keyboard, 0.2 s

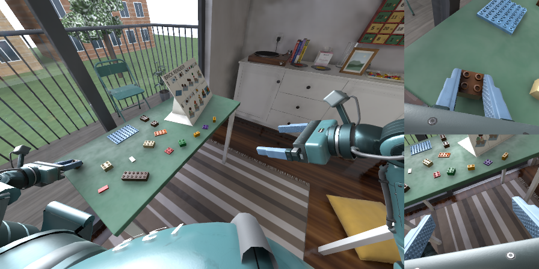R 199 259 271, -54 56 63, 73 -5 68, 110. L -525 455 334, 14 58 80, 99 0 -17, 30. Base. Camera 486, 0 67 75, 100 0 0

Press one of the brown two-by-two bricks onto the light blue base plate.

L> d17 r10 w34 e3 x30
